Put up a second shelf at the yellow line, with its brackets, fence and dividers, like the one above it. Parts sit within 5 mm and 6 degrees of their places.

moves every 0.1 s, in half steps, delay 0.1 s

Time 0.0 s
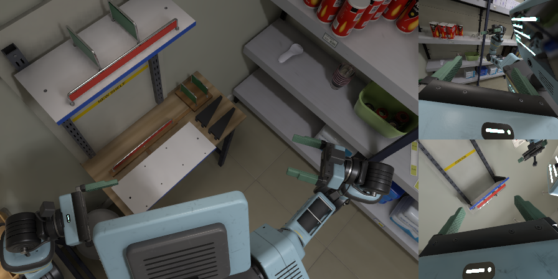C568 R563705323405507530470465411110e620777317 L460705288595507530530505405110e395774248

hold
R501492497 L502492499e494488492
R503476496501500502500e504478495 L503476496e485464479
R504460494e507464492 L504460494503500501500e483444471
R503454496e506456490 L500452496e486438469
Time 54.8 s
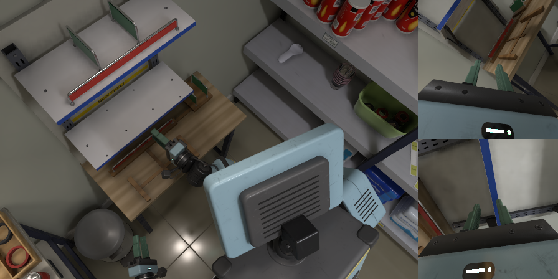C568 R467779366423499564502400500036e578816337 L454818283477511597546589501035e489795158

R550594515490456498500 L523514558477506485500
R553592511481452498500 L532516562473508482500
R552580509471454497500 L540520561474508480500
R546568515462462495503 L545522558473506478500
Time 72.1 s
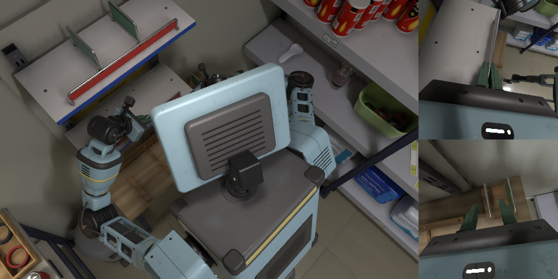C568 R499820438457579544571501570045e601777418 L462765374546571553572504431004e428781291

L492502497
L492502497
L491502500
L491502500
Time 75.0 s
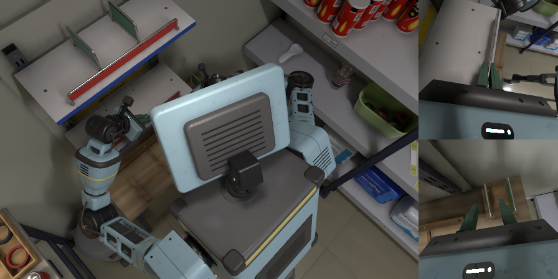C568 R499820438457579544571500570045e601777418 L461766375548570552571504430004e428781291

L501504502500500500500
L501504502502500499500
hold
L503504501499498498500
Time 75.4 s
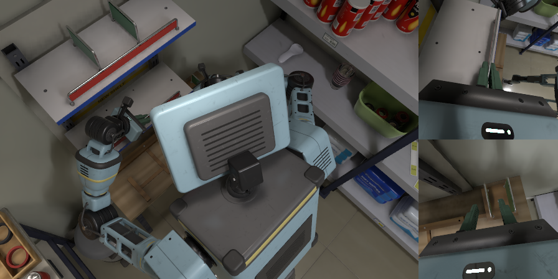C568 R499820438457579544571500570045e601777418 L461767375549569553571504430004e428782290

hold
L500506500
L500504500500500500500
hold
hold
L500500500
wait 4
L500500500500500500524
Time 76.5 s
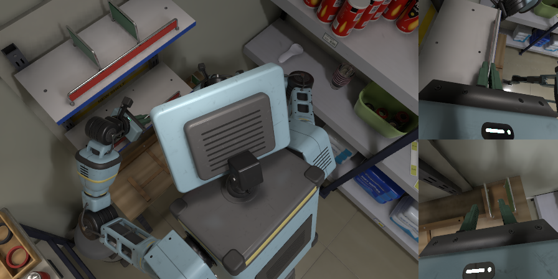C568 R499820438457579544571501570045e601777418 L461767375549569553571503430004e428782290

hold
hold
hold
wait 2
R496508502 L497494499
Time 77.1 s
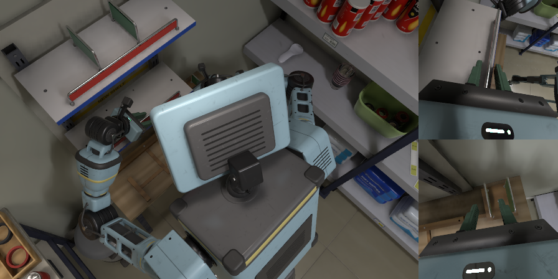C568 R499820438457579544571501570045e601777418 L461767375549569553571503430028e428782290

R492516506 L496486497
R483530511501498502500 L495470496
R477542516502496504500 L491456491500498500500
R477546516 L482452482502494499500
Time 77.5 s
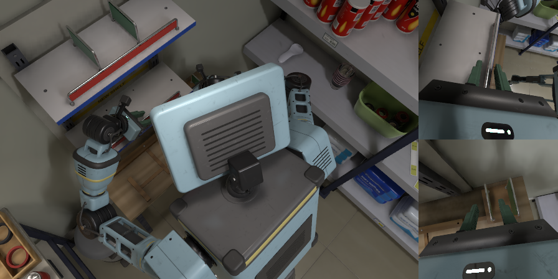C568 R496825440455578543571501571045e599779417 L461762374549569553572503430028e427780291

R481544512501498502500 L470456468505488497500
R489542505 L451468444511476495500
R496540502 L433480426514466493500e478528413
R500536500 L426484416516462492500e484536398
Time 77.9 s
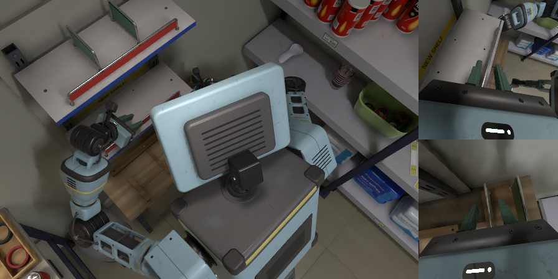C568 R493835442454578543570501572045e596783416 L452753365542564564581505441028e423778284

R499532498 L422488414515460490500e489534391
R500522500 L422490412515458490500e499532388
R500512500500500500460 L422490412515458490500e507528391
R501504502500500500460 L428488420514462493500e512522404
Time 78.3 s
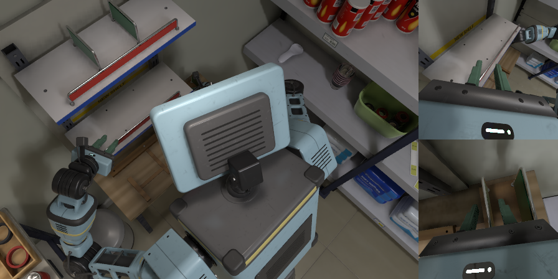C568 R493841442454577543570501572045e595786414 L434751346523553582595504470028e420785261

R502504499500500500460 L439492432512470494500
R501500502500500500470 L460494457507480496500
L481498480504490498500
L493500495
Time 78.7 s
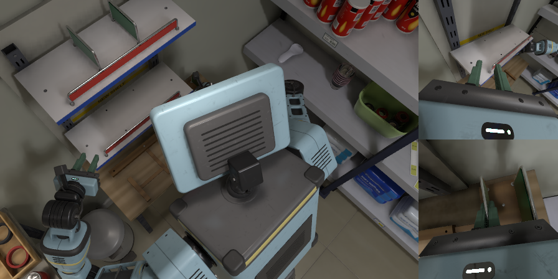C568 R493841442454577543569501572005e595786414 L423749333508545589599502490028e423789243

hold
hold
hold
R500496500
R500490500
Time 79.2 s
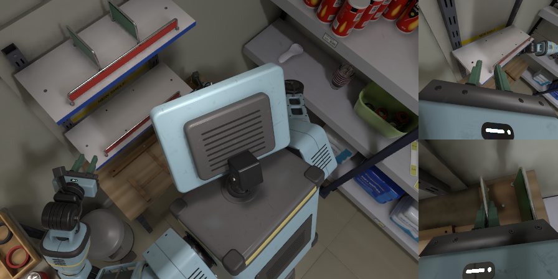C568 R493841442454578543570501572004e595786414 L422749333508545589600501490028e423790242

R500478500
R503464501
R508442503
R513424504e519460515
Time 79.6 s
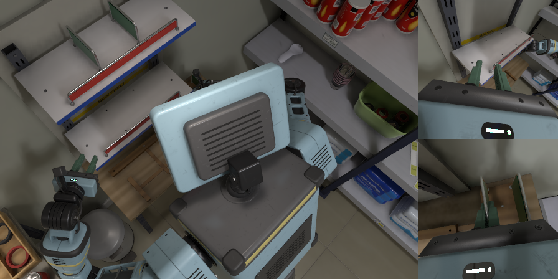C568 R493835443454577543570501572004e596785415 L422749333508545589600501490028e423790243

R518412504e522454516
R518402504e522454516
R513398500498500501500
R509396495
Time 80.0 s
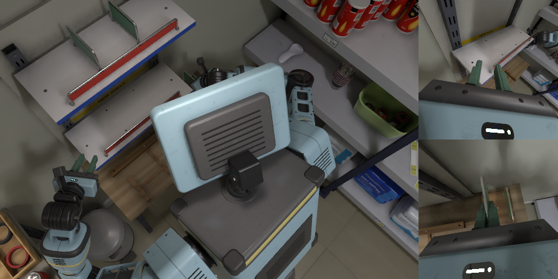C568 R497815443454577543569501572004e600775418 L422749333508545589600501490028e423790242

R505396493
R503396489
R502394490499502503500e490460512
R502396490e488458511
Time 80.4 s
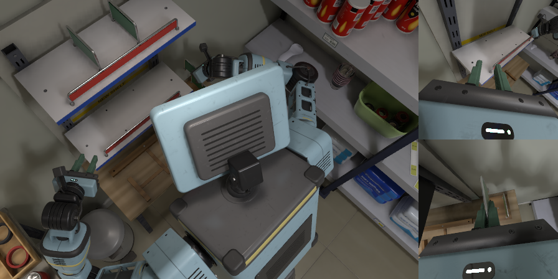C568 R499791441453577543569502572004e600767421 L422749333508545589600501490028e423790243

R504396491
R503396489
R501398488498500501500
R498402487
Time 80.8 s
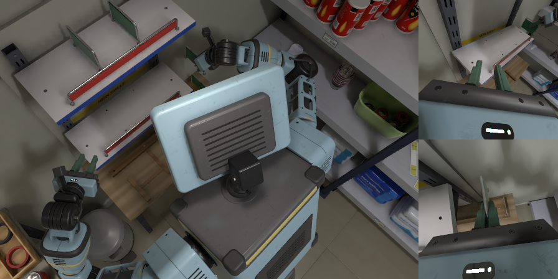C568 R500768439453577543570503572004e597759423 L422749333508545589600501490028e423789242

R486416478
R470434464
R449462448e432474503
R435482434
